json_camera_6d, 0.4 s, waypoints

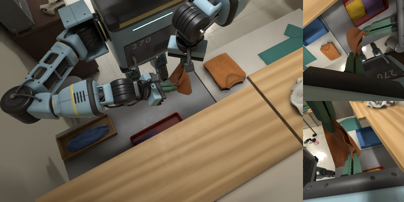R 79 -51 702, 81 -11 57, 40 82 -42, 3. L 118 -130 662, 10 31 94, -96 -20 17, 3. Base. Camera 1045, -6 -37 -93
{"right": {"position": [0.079, -0.051, 0.702], "rotation": [0.420, -0.568, -0.708, 0.401, 0.816, -0.417], "gripper": 0.003}, "left": {"position": [0.118, -0.130, 0.662], "rotation": [-0.241, 0.929, -0.282, -0.965, -0.198, 0.172], "gripper": 0.003}, "base": [0.000, 0.000, 0.000]}

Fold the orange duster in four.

{"right": {"position": [0.067, -0.046, 0.702], "rotation": [0.466, -0.595, -0.655, 0.410, 0.801, -0.435], "gripper": 0.003}, "left": {"position": [0.113, -0.123, 0.668], "rotation": [-0.386, 0.857, -0.341, -0.917, -0.314, 0.246], "gripper": 0.003}, "base": [0.000, 0.000, 0.000]}
